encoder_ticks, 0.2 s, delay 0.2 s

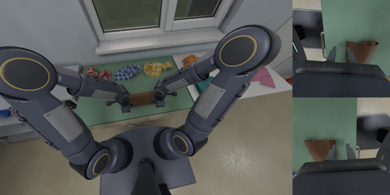R joints -17 25 -2 133 -41 31 -37, 323 -144 804, 6 0 -100, -100 2 -6, 30. L joints -30 33 0 128 -38 32 -28, 326 65 803, 6 0 -100, 100 -2 6, 30. Torso joints 435. Base. Head -10 60. Camera 38 -12 1432, 49 -9 -87, -18 -98 0
1855,2327,2028,3566,1579,2396,1631,30,1712,2418,2045,3501,1617,2413,1730,30,435,0,0,2048,1932,2733

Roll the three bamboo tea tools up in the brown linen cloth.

1898,2280,2088,3504,1690,2522,1518,30,1757,2374,2103,3446,1701,2532,1638,30,435,0,0,2048,1932,2733
